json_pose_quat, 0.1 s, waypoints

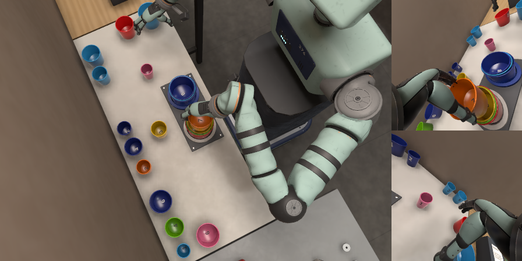R 434 -310 142, 0 1 -100, 97 -22 -1, 81, tips 13 -18 100, 18 96 100, 4 96 101. L 436 37 168, 0 0 -100, -92 39 0, 73, tips 13 6 105, 18 -80 106, 3 -79 105. Base. Camera 546 258 1050, -9 -20 -98, -90 44 -1
{"right": {"position": [0.434, -0.310, 0.142], "rotation": [0.004, -0.783, -0.623, -0.001], "gripper": 0.081, "thumb": [0.013, -0.018, 0.100], "index": [0.018, 0.096, 0.100], "middle": [0.004, 0.096, 0.101]}, "left": {"position": [0.436, 0.037, 0.168], "rotation": [0.001, 0.552, -0.834, -0.002], "gripper": 0.073, "thumb": [0.013, 0.006, 0.105], "index": [0.018, -0.080, 0.106], "middle": [0.003, -0.079, 0.105]}, "base": [0.000, 0.000, 0.000]}

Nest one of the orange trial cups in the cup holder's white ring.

{"right": {"position": [0.422, -0.385, 0.127], "rotation": [0.000, -0.832, -0.555, 0.002], "thumb": [0.014, -0.018, 0.099], "middle": [0.004, 0.097, 0.101]}, "left": {"position": [0.436, 0.038, 0.169], "rotation": [-0.002, 0.556, -0.831, -0.003], "gripper": 0.059, "thumb": [0.013, -0.004, 0.106], "index": [0.018, -0.074, 0.106], "middle": [0.003, -0.076, 0.105]}}
